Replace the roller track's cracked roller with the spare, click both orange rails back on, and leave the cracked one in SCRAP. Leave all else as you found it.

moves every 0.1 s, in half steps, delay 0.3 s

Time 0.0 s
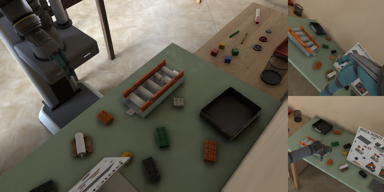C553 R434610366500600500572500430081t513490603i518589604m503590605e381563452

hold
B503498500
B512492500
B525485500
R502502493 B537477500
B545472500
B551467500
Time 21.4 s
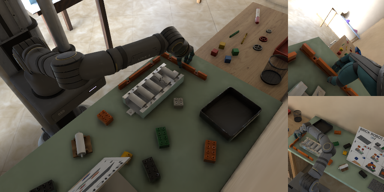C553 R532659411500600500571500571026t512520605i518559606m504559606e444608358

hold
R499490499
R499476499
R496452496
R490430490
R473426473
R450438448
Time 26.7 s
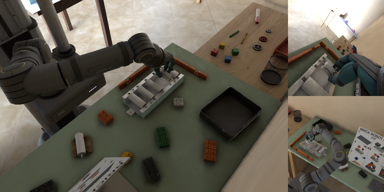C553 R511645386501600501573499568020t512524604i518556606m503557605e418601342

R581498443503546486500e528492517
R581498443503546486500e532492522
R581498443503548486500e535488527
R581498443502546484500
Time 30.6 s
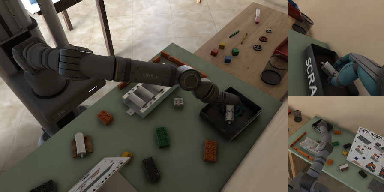C553 R563659351528596492592471475032t513518604i518563605m504564605e448606363

Rt500493500
R499498499
R499484499
R499464499
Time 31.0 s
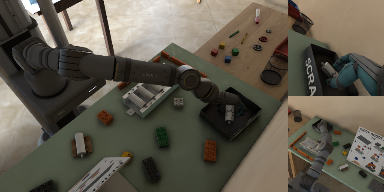C553 R563658351528596492592471475039t513514604i518566605m504565605e448606363

R493434498t500499500
R480412497500498500500t500503500
R444418494500494503500
R407440490500488506500t500503500e416432456
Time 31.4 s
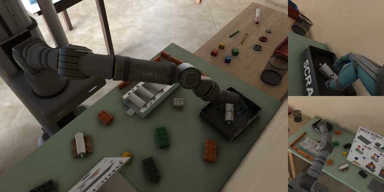C553 R563655351528596492592471475043t513509604i518565605m504565605e447605363

R379470487500484508500
R364488487501484510500
R362496487501484510500
R360500488503484511500
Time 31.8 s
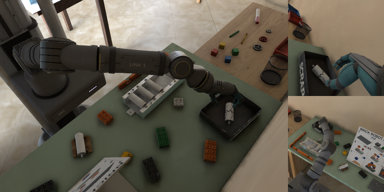C553 R553643350527596493594472479041t513512604i518565605m504565605e440596360

R362500487501482513500
R362500487501482513500e376490467
R362500487500482511500e373504467
R362500487501482510500
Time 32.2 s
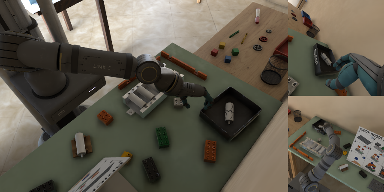C553 R530642348523597495596477487040t513513604i518565605m504565605e420586353

R362500487501482510500
R362498487503482511500
R362498487503484511500
R363498488501484510500
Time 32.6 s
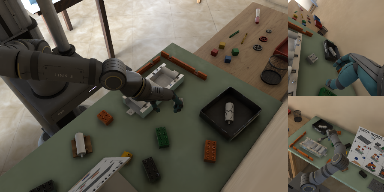C553 R507643346517598497598483497040t513513604i518565605m504565605e399585349

R363500488501484510500
R363500485501482510500e385568520
R365498478500482511500e394572525
R366498471500482511500
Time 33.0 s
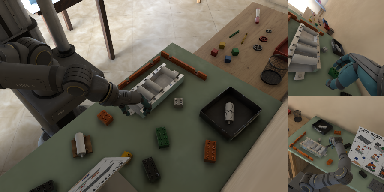C553 R483643345512599498599488507040t513513604i518565605m504565605e377591348

R373500453501482513500
R382502439503482511500
R398504426501484510500
R415512430501486510500
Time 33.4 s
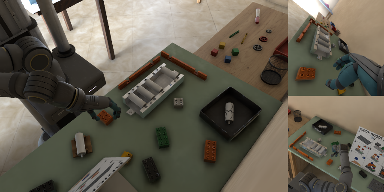C553 R460642341507600499598494516040t513513604i518565605m504565605e358602353

R443522447501490507500
R468532467
R487526484500498503500
hold
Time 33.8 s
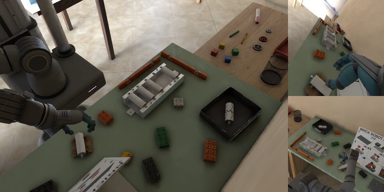C553 R443644330502600500597499525040t513513604i518565605m504565605e350610356

hold
hold
hold
hold
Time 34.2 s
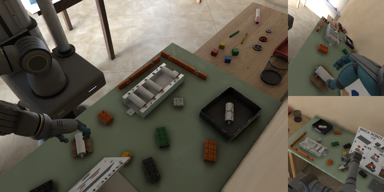C553 R440647327500600500596500527040t513513604i518565605m504565605e349612356

hold
R503502500
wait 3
R501512499
R501526499
R501538499
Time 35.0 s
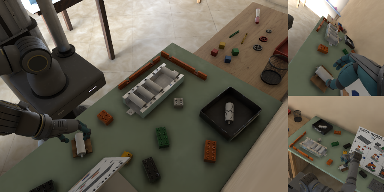C553 R441648327500600500596500527040t513513604i518565605m504565605e350612356

R503542500e499520496
R503540500
R503536500
R501524499
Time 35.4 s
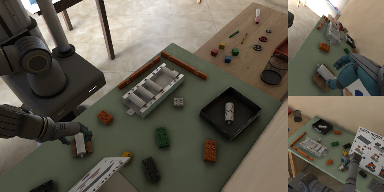C553 R441652327500600500596500527040t513513604i518565605m504565605e349613356

hold
hold
R500500500
hold
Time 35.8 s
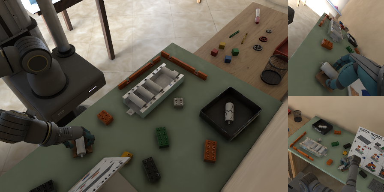C553 R441658327500600500596500527040t513513604i518565605m504565605e349616356

hold
Rt500505500i500495500m500496500
hold
Ri500495500m500496500
Rt500504500i500495500m500496500
Ri500495500m500496500
Rt500503500i500495500m500496500
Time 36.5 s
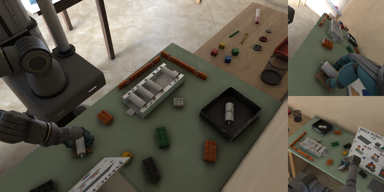C553 R441658327500600500596500527034t513516604i518562605m504562605e349616356

Rt500503500i500495500m500496500
Rt500503500i500495500m500496500
Rt500499500i499500500m500496500
Rm500498500
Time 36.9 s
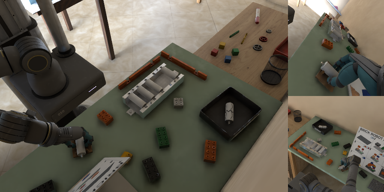C553 R441658327500600500596500527024t513520604i518556605m504557605e349616356

Rt500506499i499495499m500500499
Rt501512498i500492498m500499499
Rt501515497i500490497m500497499
hold
R501494499i500490497m500495499
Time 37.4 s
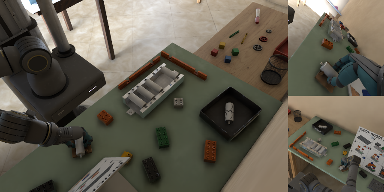C553 R441658327500600500596500527022t513520604i517554606m504555605e349616356

R501486499
R501472499i499490497
R500462500
R500458500
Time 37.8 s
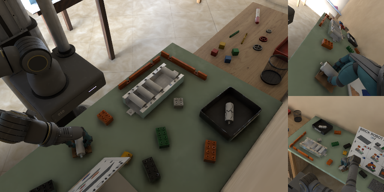C553 R441657327500600500596500527020t513521604i518553605m504554605e349616356

R500464500
R501474499
hold
hold
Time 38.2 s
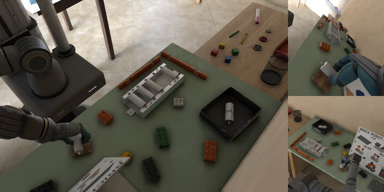C553 R441651327500600500596500527020t513521604i517553605m504554605e349614356

R500498500
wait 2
R503484500
R507468504500498500500
R524456522500494500500
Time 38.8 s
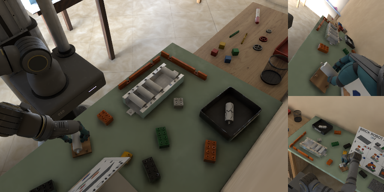C553 R441649327500600500596500527020t513521604i517553605m504554605e350613356

R545454540500490500500e526480481
R568468562500486500500e539480471
R585482573500482500500
R595496583500480500500
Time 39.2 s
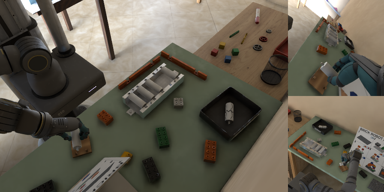C553 R442645328500600500596500528020t513521604i517553605m504554605e351611356

R596498588500478500500
R596500588501480499500
R596500588501480499500
R598500589501480499500
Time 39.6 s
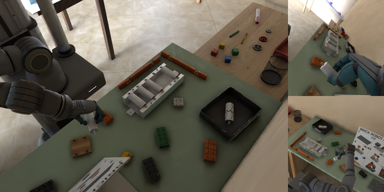C553 R457641341499600500592501538020t513521604i517553605m504554605e361605348

R598500589501478499500e602478470
R598498586501478499500e609482475
R598500586499478499500e613486482
R598500586499480499500
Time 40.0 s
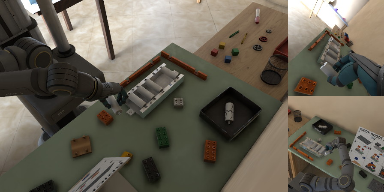C553 R471641354499600500588501548020t513521604i517553605m504554605e372601344

R596500588499480499500
R596498588501480499500
R595500583501480499500
R582512573501482499500
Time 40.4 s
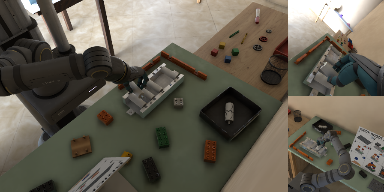C553 R488641369499600500581501559020t513521604i517553605m504554605e391598340

R566526559500486497500
R541536536e554520506
R522538517
R507528504
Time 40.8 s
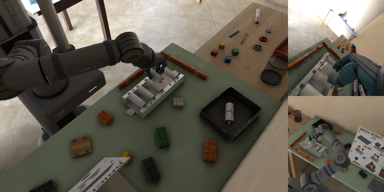C553 R504641383499600500573501568020t513521604i517553605m504554605e412597343

R501514501500500500500
hold
hold
hold
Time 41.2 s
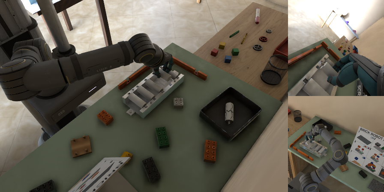C553 R509647388500600500571500570020t513521604i517553605m504554605e418600343

hold
hold
R497498497
hold
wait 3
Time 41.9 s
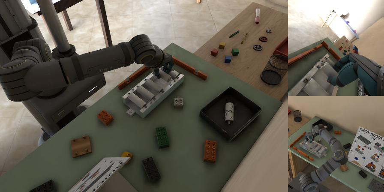C553 R509648388500600500571500570020t513521604i517553605m504554605e419600343

R501508499
R501518499
R501524499500498500500
R500522500
R500514500
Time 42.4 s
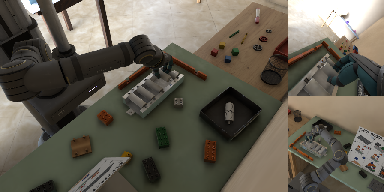C553 R509648388500600500571500570020t513521604i517553605m504554605e418600343

hold
hold
Rt502514496
hold
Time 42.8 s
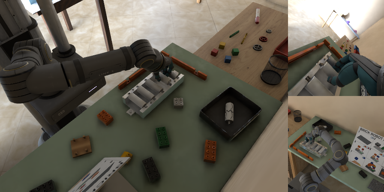C553 R509652388500600500570500571020t513521604i517553605m504554605e419601343

hold
R499504499
R499508499
R499514499
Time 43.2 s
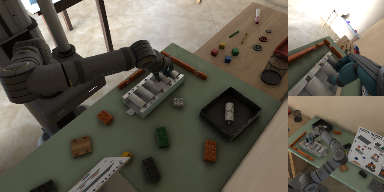C553 R510652388500600500570500571020t513521604i517553605m504554605e419601343

R500516500
R500512500
hold
hold
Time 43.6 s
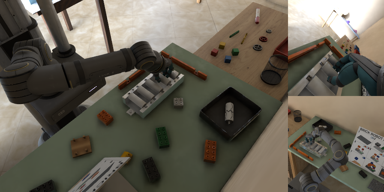C553 R509653388500600500571500571020t514521604i517553605m504554605e419602343

hold
Rt500511498i500493498m500498499
Rt500504499i500498499m500499499
Rt500499500i500501500m500501500
